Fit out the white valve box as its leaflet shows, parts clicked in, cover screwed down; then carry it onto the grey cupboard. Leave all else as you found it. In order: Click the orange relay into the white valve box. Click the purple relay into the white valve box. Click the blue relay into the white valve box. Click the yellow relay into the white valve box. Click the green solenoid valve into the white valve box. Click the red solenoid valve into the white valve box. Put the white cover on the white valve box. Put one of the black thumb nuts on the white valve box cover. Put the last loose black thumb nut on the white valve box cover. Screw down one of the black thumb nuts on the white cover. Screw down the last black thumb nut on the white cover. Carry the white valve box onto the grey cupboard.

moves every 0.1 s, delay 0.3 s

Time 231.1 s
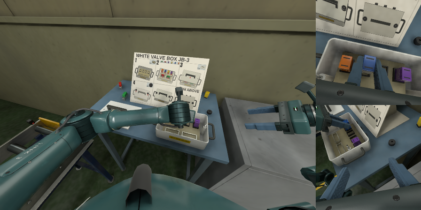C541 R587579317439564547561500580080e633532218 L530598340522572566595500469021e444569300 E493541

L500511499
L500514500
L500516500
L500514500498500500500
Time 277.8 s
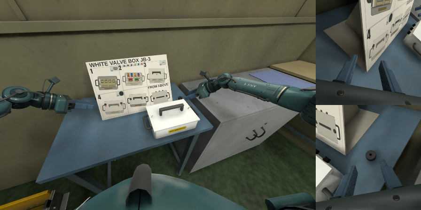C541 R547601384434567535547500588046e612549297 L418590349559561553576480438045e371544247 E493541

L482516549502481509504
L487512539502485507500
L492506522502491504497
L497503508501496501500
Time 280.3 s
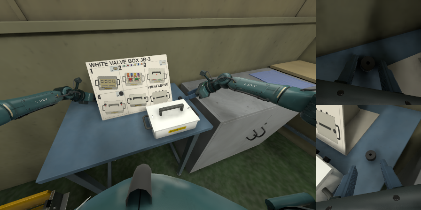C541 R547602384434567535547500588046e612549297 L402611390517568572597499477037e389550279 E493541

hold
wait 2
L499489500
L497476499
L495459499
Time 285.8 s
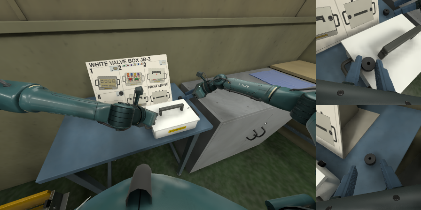C541 R542606388434567533546501589046e606552302 L497593335535567566588499453027e406533293 E493541

R495505503
hold
R499501501
R500501501500500500470
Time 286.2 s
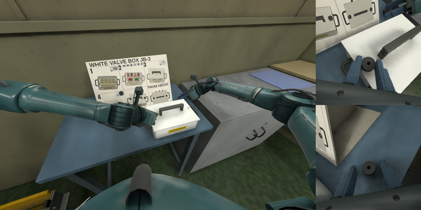C541 R538611390434567533546501589046e602555305 L497593335535567566588499453027e406533293 E493541

hold
hold
R499500500
hold
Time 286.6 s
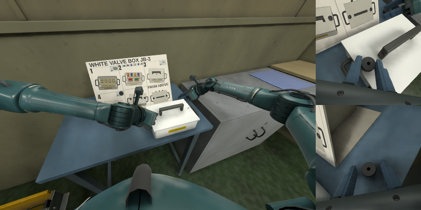C541 R537611391434567534546501589044e601555305 L497593335535567566588499453027e406533293 E493541

hold
hold
hold
R500490500
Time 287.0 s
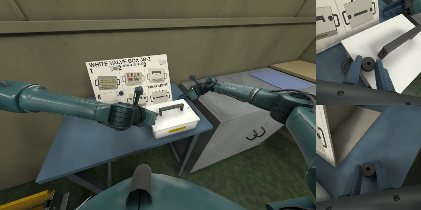C541 R537611391434567534546501589026e601555305 L497593335535567566588499453027e406533293 E493541

R500478500
R501465500
R501458500
R501452497
R502453492e512475493
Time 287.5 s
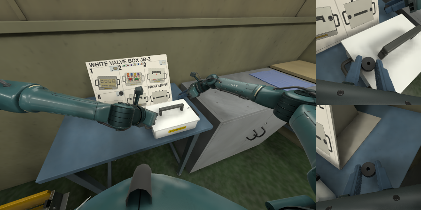C541 R537605391434567534546501589026e602553305 L497593335535567566588499453027e406533293 E493541

R506463478500501501500e521479484
R510477465e530486474
R513490455e534491466
R513497452
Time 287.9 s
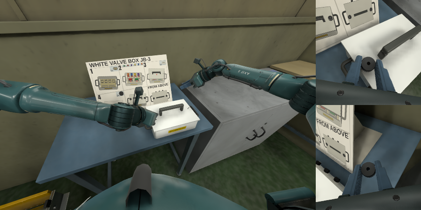C541 R538586388434567534546501589026e606544303 L497593335535567566588499453027e406533293 E493541

R513501450
R513501451
R513501452
R512501454
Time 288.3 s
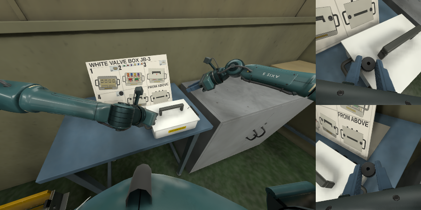C541 R544581367434566535547501588026e623539286 L497593335535567566588499453027e406533293 E493541

R510502462
R507503473
R504503486
hold
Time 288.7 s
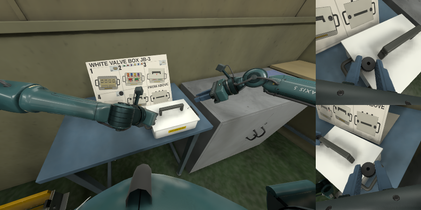C541 R549581349434567535547501588026e630540273 L497593335535567566588499453027e406533293 E493541

hold
R500501501
hold
hold
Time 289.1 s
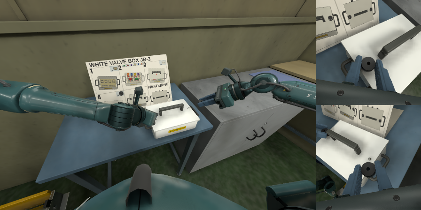C541 R551582344434567534547501588026e633541266 L497593335535567566588499453027e406533293 E493541

R492505505
R484510509
R479513512
R479512512
R483511510
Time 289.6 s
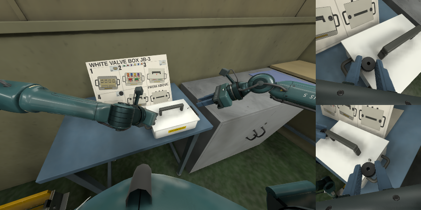C541 R547584346434567534547501588026e631541270 L497593335535567566588499453027e406533293 E493541

R489510506
R495509502
R499508501
R500508501
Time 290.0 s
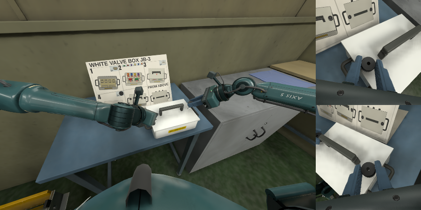C541 R541589349434567534547501588026e628541276 L497593335535567566588499453027e406533293 E493541

R500508500
R500508500e498498500
R500509500
R499505500
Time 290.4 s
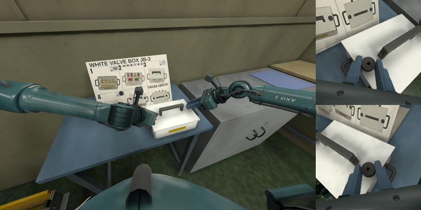C541 R540592350434567534547501588026e627542278 L497593335535567566588499453027e406533293 E493541

hold
hold
R500503501500500500515 L499502500500500501515
R500501501500501500507 L499501501500500500506
R500500501 L499500501
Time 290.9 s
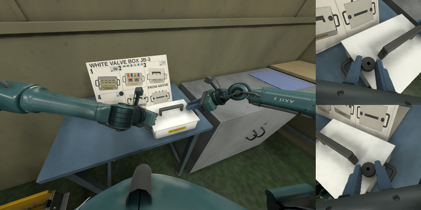C541 R540593350434566535547501588026e627542278 L497593335535567566588499453027e406533293 E493541

R499497500500500500500 L500498500499500501500
R501498500497500495500 L500499499495500504500
R501499500494500489500 L500501500489500507500
R501499500490500483500 L499501500482500510500
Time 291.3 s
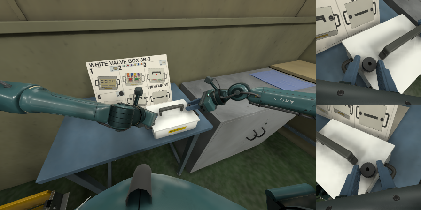C541 R540594350434567535548501588033e628542278 L497593335535567566588499453033e406533292 E493541

R502498500488499478500 L499500499477499512500
R503498500488497476500 L500499499475496512500
R502498499489494477500 L500499498476492510500
R502499499491488479500e472482528 L499499497477487509500
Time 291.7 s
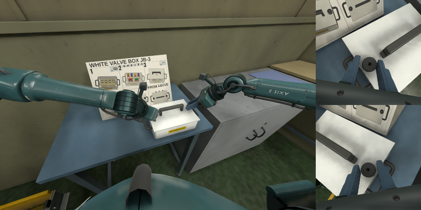C541 R540593350447581527547502588033e625539282 L497593335527581551588500453033e410527294 E493541

R501499499492484480500 L499499497478484508500
R501499499493482480500 L500499497478483507500
R501499499495481480500 L500500498479481505500
R501499500498477485500 L500500499487474502500e515500503
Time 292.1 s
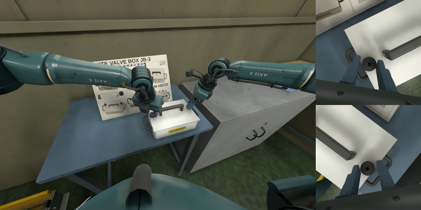C541 R541592349477597507533501594033e611530297 L496593334507598519595499469033e424522298 E493541

R501499500499472491500 L500500499496466501500
R501500500500463496500 L500500499500457501500
R500501500500456499500e499501501 L500501500500452500500
R500501500500452500500 L500501501500449499500
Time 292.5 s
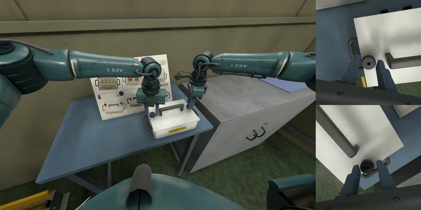C541 R542592349497600499505501600033e603527303 L496592334500600500600500499033e430523300 E493541

R500501500500450500500 L499501501501448500500
R500502500500449500500 L500502500501448500500
R500502500500450500500 L500504500500450500500
R500502500500450500500e500501500 L500503500500454500500
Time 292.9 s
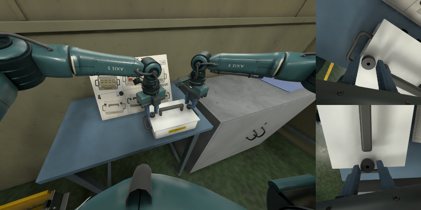C541 R542592349499600499444500583033e601527304 L496593334500600499577500564033e432520299 E493541

R500503500500451500500 L500503500500460500500e504491497
R500503500500456500500 L500502499500470500500
R500503500500463500500 L500501500500478500500
R500503500500471500500 L500501500500488500500
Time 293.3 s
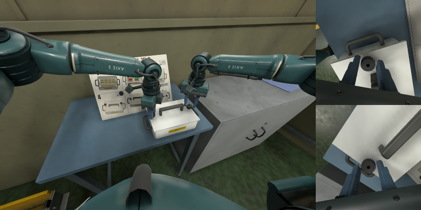C541 R542593349499600499401499515033e602529304 L496594334500600500511500599033e434516298 E493541

R500501500500478500500 L500501500500495500500
R500501500500488500500
R500501500500496500500 L500500500
hold
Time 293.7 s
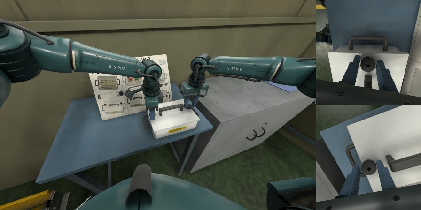C541 R542594349499600499404499471033e602531305 L496595334500600499490501599033e435515298 E493541

R500500500500500500500
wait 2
R499500498500497500500
R499500497500494500483 L500500500500499500483
R500500498500495500500
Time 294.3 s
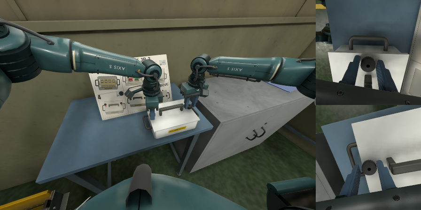C541 R542594349499600499406499467033e602531305 L496595334500600499490501599033e435515298 E493541

R500500499
hold
hold
hold
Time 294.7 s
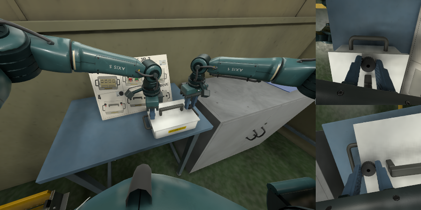C541 R542594348499600499408499462027e602531304 L496595334500600499489501599027e435515298 E493541

R500500499500522500500 L499500500500522500500
R500500499500545500500 L499500500500545500500
R500500499500556500500e500495499 L499500500500555500500
R500500499500557500500 L499500500500556500500
R501500499500557500500 L499500500500557500500
R501500499500557500500e500495499 L499500499500557501500
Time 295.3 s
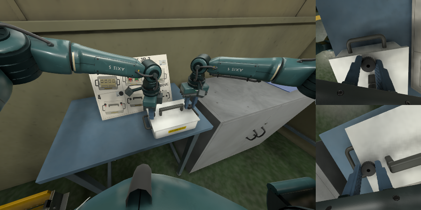C541 R541594348499600499400499491027e602531304 L496595334500600500520500598027e434517298 E493541

R501500499500557500500 L499500499500556501500
R501500499500557500500 L499500499499556501500
R501500499500557500500e500496499 L499500499499556501500
R501500499500557500500 L498500499499556501500
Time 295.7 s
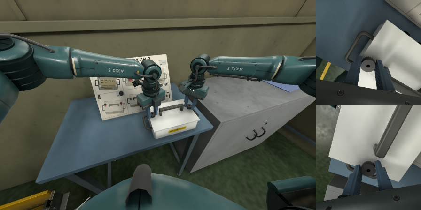C541 R541594348499600499432500574027e602528304 L497595334500600500590500543027e431522300 E493541

R501500499500558500500 L498500499499556501500
R501500499500558500500e499494499 L498500499499556501500
R501500499500557500500 L498500499500556501500
R501499498500557500500 L498500499500556501500
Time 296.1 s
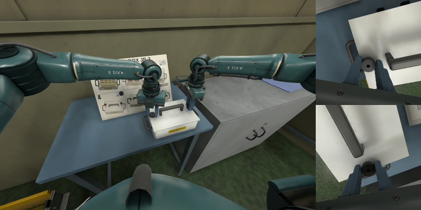C541 R541594348499600499508501600027e601527304 L497595334500600500593500464027e430526300 E493541

R501499498500557500500 L498500499500556501500
R501499498499557500500e499493499 L497500499500556501500e499503500
R501499499499557500500 L497500500499556501500
R501499499500557500500 L497500500500556501500
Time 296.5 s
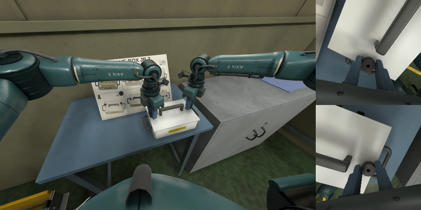C541 R541594348499600499572501570027e601525304 L497594334501600500547500412027e429528301 E493541

R501499499500557500500 L497500500500556501500
R501499499500557500500e498492499 L497500500500557501500
R501499499500557500500 L498500500500556501500
R500499499500557500500 L498500500500556501500
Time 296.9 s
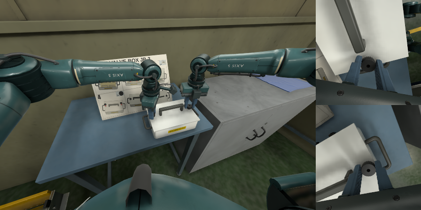C541 R541594348499600499600501496027e600523304 L497594334501600500468500405027e429530301 E493541

R500499499500557500500 L498500501500556501500
R500499499500557501500e497492499 L498500501500556501500
R500499499500557501500 L498500501500556501500
R500499500500553500515 L498500501500553501514
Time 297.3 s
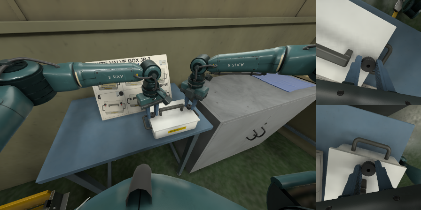C541 R541594348499600499565500424027e599521304 L497595333501600500409501459027e428533301 E493541

R500499500500534500506 L498500501500534501506
R500499500500514500500 L499500500
hold
hold
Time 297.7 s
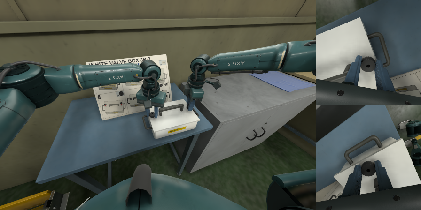C541 R542594348499600499484499401033e598518303 L496595334501600499410501543034e428535302 E493541

hold
R500500500500477500500 L500500500501478500500
R500500500500454500500 L500500500501455500500e500493499
R500500500500445500500e503505500 L500500500500444500500
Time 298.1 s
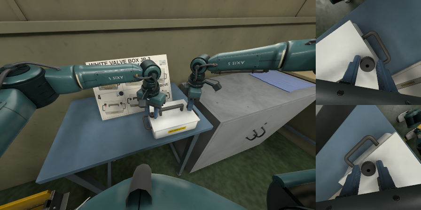C541 R542594348499600499479499402033e598518303 L496595334500600499412500547033e428535302 E493541

R500500500500444500500 L501499500500444500500
R500500500500444500500 L500500500500444500500
R500501500500444500500 L500500500501444500500
R500500500500444500500e502504500 L500500500501444500500
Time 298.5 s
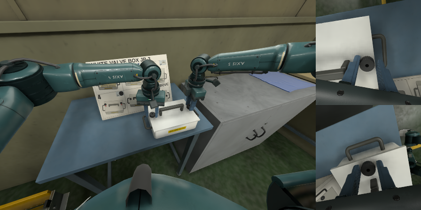C541 R542594348499600499530499405033e599519303 L496594334500600500400500497033e428533301 E493541

R500500500500443500500 L500500500501444499500
R500500500500443500500 L500500500500443499500
R500500500500444500500 L500500500500443500500
R500500500500444500500 L501500500500444500500e503491499
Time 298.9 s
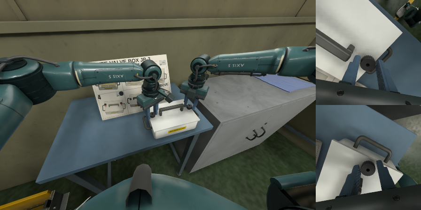C541 R542594348499600499590500457033e600522304 L496595334499600500433499425033e429531301 E493541

R500500500500444500500 L500500500501444500500
R500500500500444500500e501502500 L500499500501444500500
R500500500500444500500 L500500500500444500500
R499500500500444500500 L500500500500444500500
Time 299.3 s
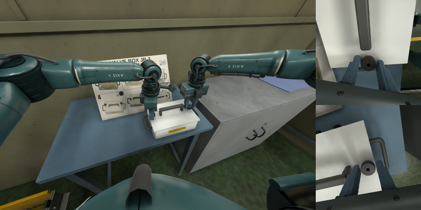C541 R542594348499600499593501537033e601525304 L496595334500600499509499400033e429529301 E493541

R500500500500444500500 L500500500501444500500
R500500500500444500500 L500500500501444500500
R500500500500444500500e500501500 L500500500501444500500
R500500500500444500500 L500500500500444500500
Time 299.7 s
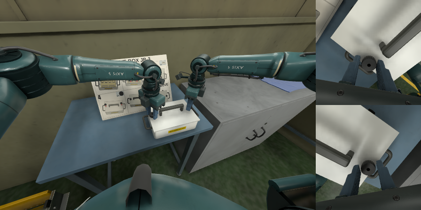C541 R541594348499600499527502596033e601527304 L496595334500600499585500447033e430526301 E493541

R500500500500444500500 L500500500500444500500
R500501499500444500500 L500499500501444500500e504487497
R500500500500444500500 L500499500501444500500
R500499500500443500500 L500500500500444499500
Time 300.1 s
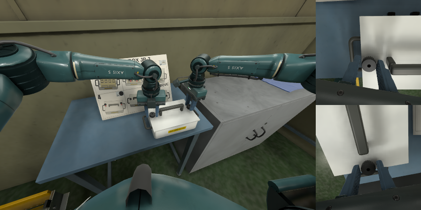C541 R541594348499600499458501591033e601528304 L496595334500600500599500516033e431523300 E493541

R500500500500444500500e501503500 L500500500500444499500
R500501500500444500500 L500500500500444500500
R500500500500447500500 L501499500500447500500
R500500500500467500500 L500500500500466500500
